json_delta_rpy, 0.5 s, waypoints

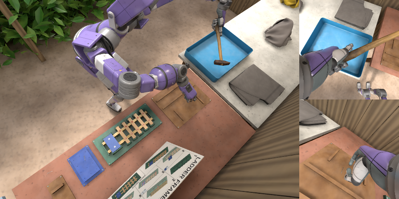R 621 -59 855, 3 7 -100, 96 -26 1, 4, tips 18 33 106, 18 61 108, 6 44 74, -10 40 66. L 536 363 996, -44 -56 -70, -72 -25 65, 0, tips 64 -97 79, 22 -38 63, 6 -41 52, -12 -41 47. Base. Camera 589 -599 1770, -15 40 -90, 86 50 8

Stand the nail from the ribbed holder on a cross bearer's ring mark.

{"right": {"position": {"x": 4.7, "y": 4.6, "z": -8.1}, "rotation": {"roll": 1.8, "pitch": 0.9, "yaw": 33.0}, "thumb": {"thumb_x": -0.1, "thumb_y": -0.1, "thumb_z": -0.6}, "index": {"index_x": -0.3, "index_y": 0.3, "index_z": -0.2}, "middle": {"middle_x": 0.0, "middle_y": 0.0, "middle_z": 0.1}, "ring": {"ring_x": 0.0, "ring_y": 0.2, "ring_z": -0.1}}, "left": {"position": {"x": 0.1, "y": -0.3, "z": 1.0}, "rotation": {"roll": -0.9, "pitch": -0.6, "yaw": 0.0}, "thumb": {"thumb_x": 0.2, "thumb_y": 1.7, "thumb_z": 1.1}, "index": {"index_x": 0.2, "index_y": -0.8, "index_z": -4.7}, "middle": {"middle_x": -0.4, "middle_y": -3.5, "middle_z": -0.2}, "ring": {"ring_x": -0.2, "ring_y": -1.5, "ring_z": -0.7}}, "base": {"forward": -0.1, "left": -0.1, "turn_left": 0.0}}
